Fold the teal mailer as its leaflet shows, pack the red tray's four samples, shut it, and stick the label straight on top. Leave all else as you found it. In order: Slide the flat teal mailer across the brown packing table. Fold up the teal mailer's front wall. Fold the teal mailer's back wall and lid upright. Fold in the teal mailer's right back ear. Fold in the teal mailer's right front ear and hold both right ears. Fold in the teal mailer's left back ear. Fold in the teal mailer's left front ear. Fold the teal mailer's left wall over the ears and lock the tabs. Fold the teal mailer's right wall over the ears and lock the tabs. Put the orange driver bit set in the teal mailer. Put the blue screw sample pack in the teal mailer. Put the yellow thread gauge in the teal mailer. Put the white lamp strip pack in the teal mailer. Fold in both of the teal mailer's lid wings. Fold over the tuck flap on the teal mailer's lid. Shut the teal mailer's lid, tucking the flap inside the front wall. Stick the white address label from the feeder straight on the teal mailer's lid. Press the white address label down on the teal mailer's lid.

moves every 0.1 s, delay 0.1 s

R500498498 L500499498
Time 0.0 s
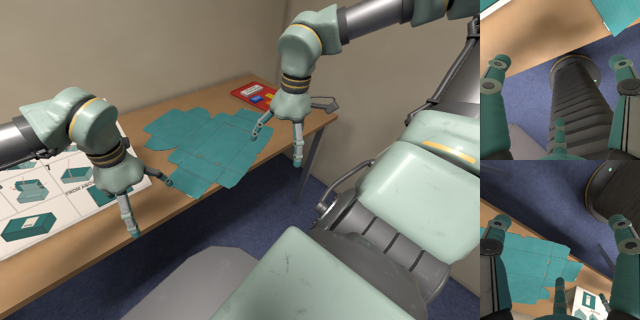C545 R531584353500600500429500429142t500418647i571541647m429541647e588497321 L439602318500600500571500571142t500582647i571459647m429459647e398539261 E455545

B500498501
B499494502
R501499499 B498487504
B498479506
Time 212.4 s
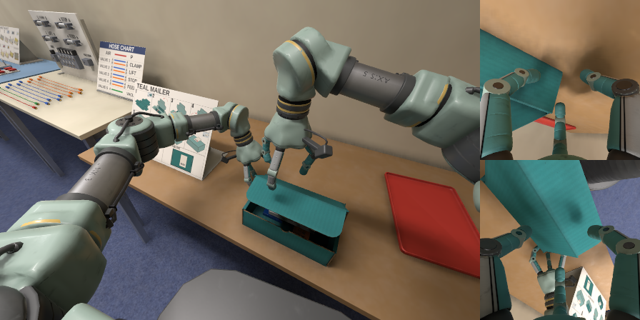C541 R526582335500600500400500500089t500447647i545526647m454526647e584536297 L520624370538590478458538582065t500541647i535480646m465480646e441563342 E520540

R498526493508500496500
R498520495509500495500
R500519497510500495500e500514502
R502518501509500495500e499513502
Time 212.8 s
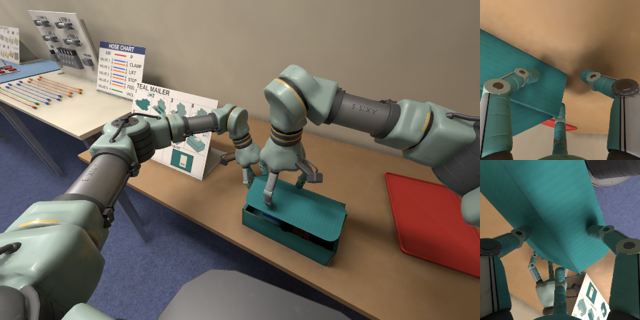C541 R525593334505599509400505500090t500447647i546527647m454526647e585543298 L519624369538590478458538582065t500541647i535480646m465480646e439563341 E520540

R504518505507500496500
R507517510502500498500
R509515514497500502500
R512513518492500505500i497499500 Lm500499500
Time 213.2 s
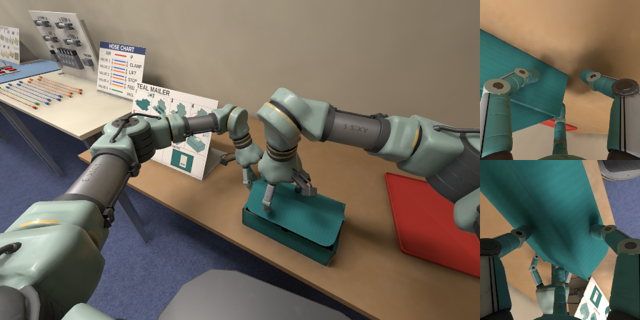C541 R526599336509598515400509500091t500447647i548527646m454526647e585547299 L519625369538590478458538582066t500541647i535480646m464481646e439563342 E520540

R513511518489500507500
R510507514491500506500i495498500 Lm501498500
Ri493496500
R502501502t500501500i495498501m503500500
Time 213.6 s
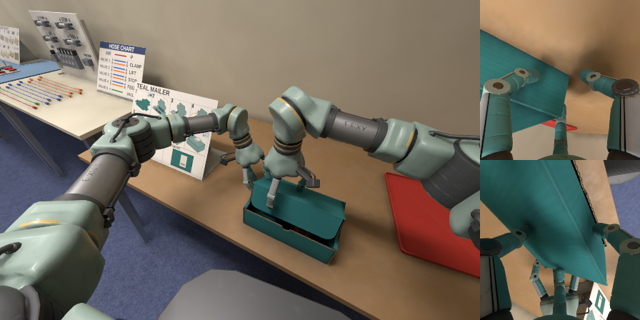C541 R529602341502600504400502500095t500447647i552529646m453526647e586550299 L519625369538590478457538582066t500541647i535480646m463481646e439563341 E520540

Rt500507500i489494501m509496500 Lm503497500
Rt500513499i482490500m516492499
Rt500517498i476487498m521489497 Lm504496500
Rt500512498i479489498m516492497
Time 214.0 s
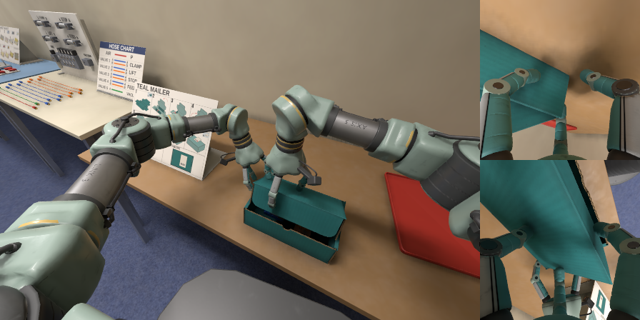C541 R530602342502600504400502500086t500452647i550528647m458523646e586550299 L519625369538590478457538582066t500541647i535480646m463481646e439563341 E520540

Rt500509499i484492498m511496498
Rt500503500i492497499m503501500 Lm503497500
Rt500500501i497499499m500503501
Rt500498501i499501500m497504502
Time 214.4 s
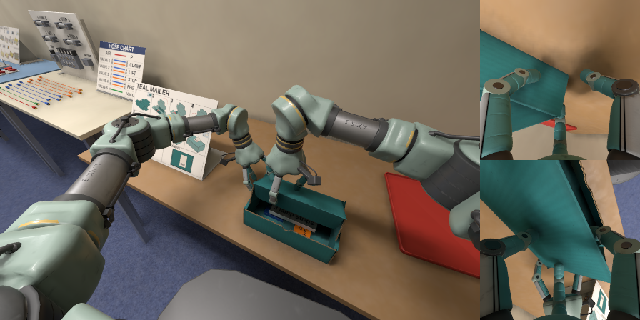C541 R530602342503600505400503500070t500457646i542523647m466518645e586550298 L519625369538590478457538582066t500541647i535480646m464480647e439563341 E520540

R499503497498499501500t500497501i500501500m496505502
R499506496498498501500i499500500m496505501 Lm503497500
R499509495500498500500t500496500m496505501
R498510494503498498500i496499500
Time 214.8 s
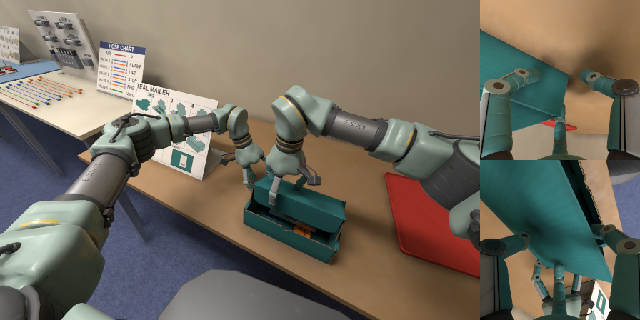C541 R529603341502600504400503499079t500456646i549527647m462519646e586551299 L519625369538590478457538582066t500541647i535480646m464480647e439563341 E520540

R497510493506499497500
R497509492507500496500i496498500
R496509491507500495500t500499500m498505501
R496508491507500495500
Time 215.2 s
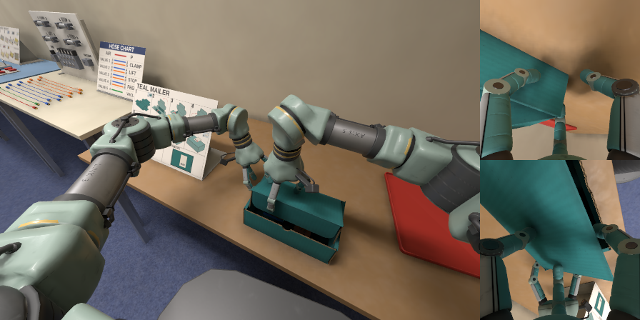C541 R529606340506599512400506498083t500453646i550529647m461519646e586552298 L519625369538590478457538582066t500541647i535480646m464480647e439563342 E520540

R496509491502500499500
R496510491494500503500 Lm503497500
R497512491487500507500
R497513493483500509500
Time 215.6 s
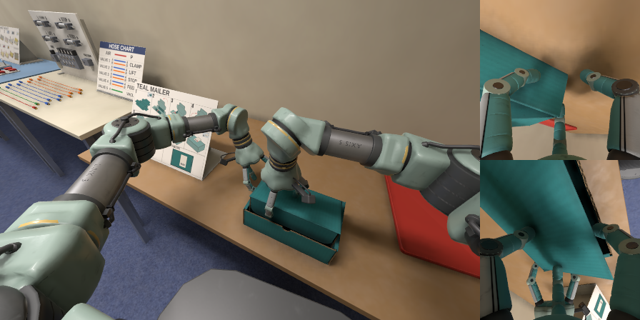C541 R528608338507599514400508499087t500451646i551530647m458519646e586554299 L519625369538590478457538582065t500541647i535480646m466479647e439563341 E520540

R498515495482499510500
R499515496483499509500
R499512497487499507500 Lm501498500
R499506497t500495501i497498500m497506501
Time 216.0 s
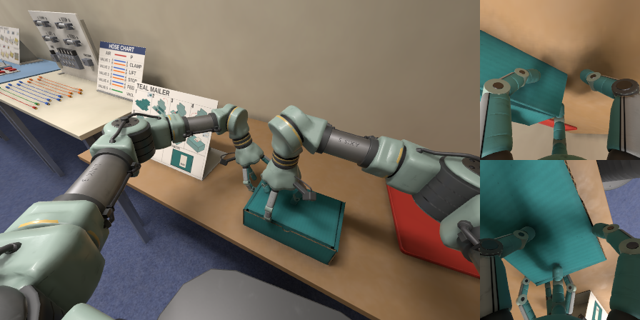C541 R527613337497600496400497498084t500452646i547527647m457521646e586559298 L519625369538590478457538582065t500541647i535480646m466478647e439563341 E520540

Rm495507501 Lm500499500
Rt500494501m495508501 Lm499499500
Rt500494500m495508501 Lm499500500
R500505497498500501500t500494500m495508501
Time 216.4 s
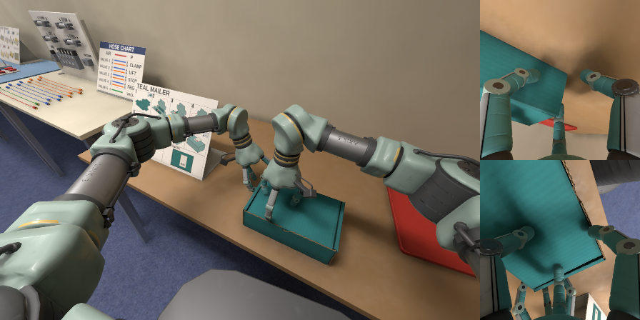C540 R527613337496600493400496498086t500450647i546526647m456524646e586559299 L519625369538590478457538582065t500541647i535480646m466478647e439563342 E520540

Rt500494500m495508501
Rm494508501
R501499499500500500500m494508500 Lm499500500
hold
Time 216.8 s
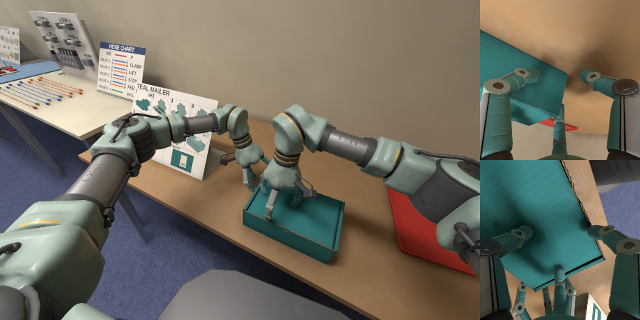C540 R527613337495600493400495498089t500447647i546526647m455526646e586559299 L519625369538590478458538582066t500541647i535480646m465479647e439563342 E520540

Rt500496500m494507500 Lm499501500
Rm496503500
Rt500499500m498500500
R499500497m499499500
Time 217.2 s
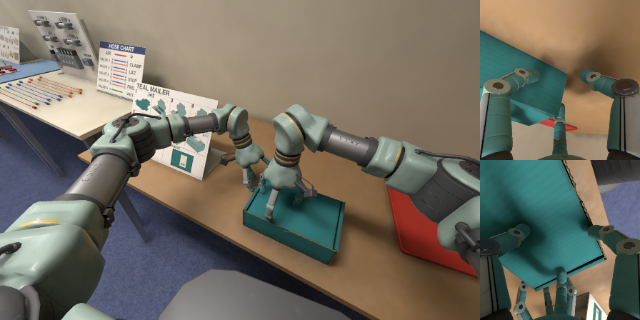C541 R527613337495600493400495498096t500443647i546526647m451532647e586559298 L519625369538590478458538582066t500541647i535480646m464479647e439563341 E520540

R499503497498499501500t500502500m500498500
R499504496497499501500t500503500m500497500
R499505496t500504500m501497501
Rt500505500m502496501
Rt500506500m504496501 L500499499
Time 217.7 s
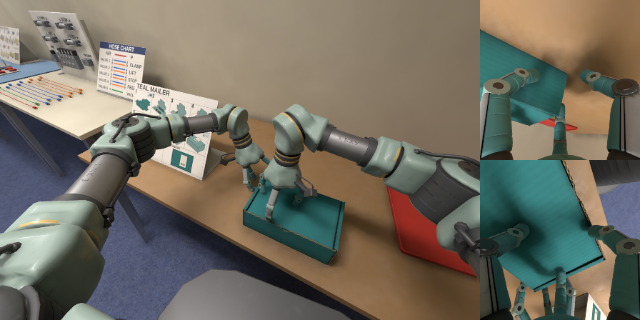C540 R527613337495600492400495497096t500443646i546526647m450530646e586559299 L519624369538590478458538582066t500541647i535480646m464479647e439563342 E520540

Rt500506500m505495501
Rt500507500
R500504497m506494501 Lt500498500i499500501m502501500
R500497497m507494501 L499491503t500496499i496502499m505503499
R500486497t500505501m508493501 L497480508t500499500i499500500m501500500
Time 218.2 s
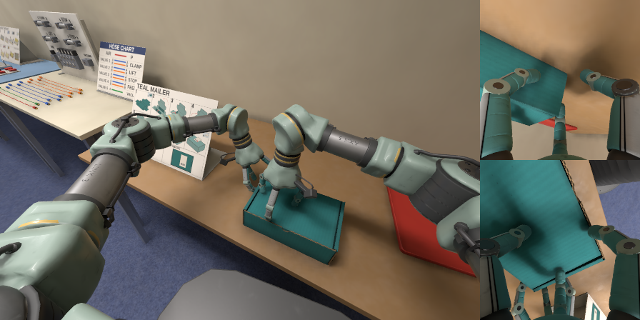C540 R527613337495600493400495497094t500447646i546526647m450530646e586559299 L519625369538590478458538582066t500541647i535480646m464480647e439563342 E520540

R502476496t500503501 L495463509t500498500i497501500m503502500
R503468496t500502500i499499500m504498500 L494450505500499499500t500488497i486508496m514508496
R506470493501498501500t500505500i496498500m505498500 L493447498499497497500t500495500i496502500m504502500
R509476491503496502500i494497500m505498500 L492453493497493495500t500496501i497502501m503502501
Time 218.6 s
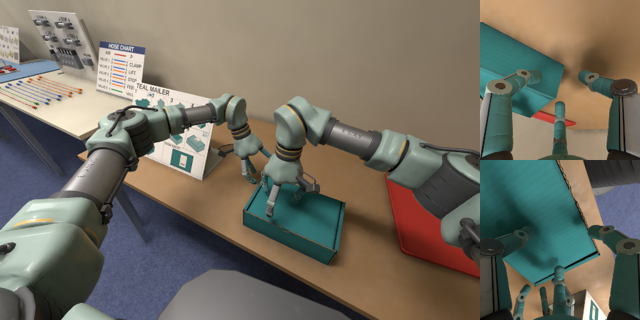C541 R527607336495599491400494497084t500451647i546526647m457523647e586555298 L517615371538590478457538582055t500536646i531482646m470482646e438557341 E520540

R513483488505495504500t500505500i491495500 L492466490495489492500t500499502i500500502m499500502
R517489486506494505500t500505500i495497500m505498500 L492477489494486490500t500494499i492505498m508505498
R520492483506493505500t500505500i496497500m505498500 L493485487493484488500t500499500i500500501m501500500
R521494482506492505500t500505500i496497500m505498499 L493488486493483487500t500496499i496502499m504502499
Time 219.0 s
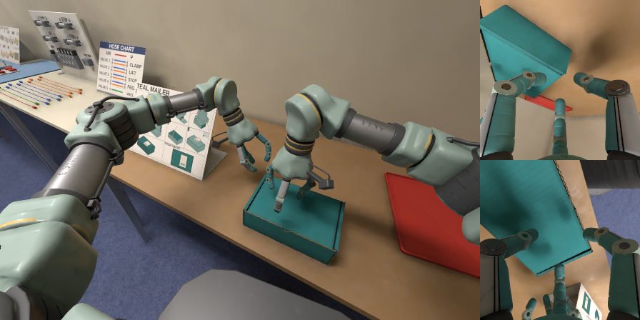C541 R530601333492600495401491492071t500457647i538522647m462521647e593552296 L515603369547586479452545576043t500530647i525485646m474485646e430554340 E520540

R521494482507492505500t500505500i496497500m505497499 L492489486492482487500t500489496i488507495m512507495
R521494482507492506500t500505500i495498500m505497500 L491490486492482487500t500496501i497502501m503502501
R521494482507492506500t500505500i495498500 L489492487492483487500t500498502i499501502m501501502
R522494482507492506500t500505500i495498500m504498500 L488493487493483487500t500501502i502499503m498499503
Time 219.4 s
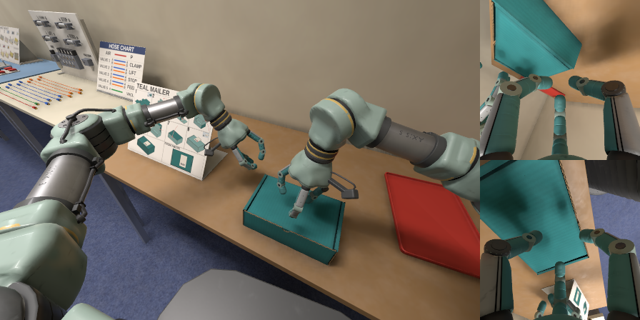C541 R538599327485599503403486481058t500464647i534519647m469518647e606555288 L512599365564575484445560559026t500523645i518490645m482490645e414561335 E520540

R521494483507492505500t500504500i495497500m504497500 L487495487493483487500t500495498i494503498m506503498
R521494483507492505500t500505500i495497500m505497500 L486496487493482486500t500499500i499500500m501500500
R521494483507492505500t500504500i495497500m505497500 L486497488493482486500
R521494482507492505500t500505500i495497500m505497500 L485498488493482486500t500501501
